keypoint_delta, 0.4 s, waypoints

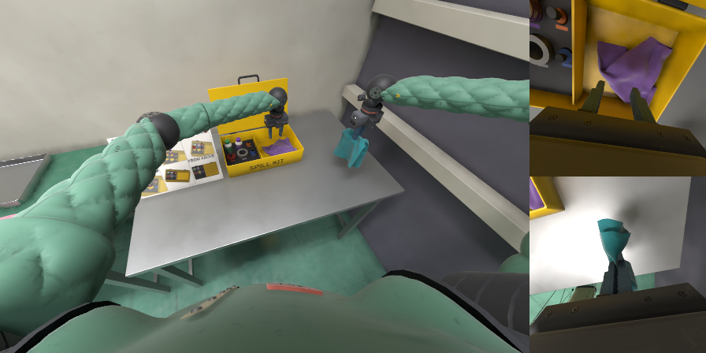R 399 508 611, 0 100 0, 95 0 30, 4. L 55 617 756, 0 100 1, 95 0 30, 46. Base. Head -5 52. Camera 755, 0 79 61, 100 0 0

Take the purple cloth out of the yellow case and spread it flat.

R448501494496500498504500503 L442501477498499503500499497 B522484473
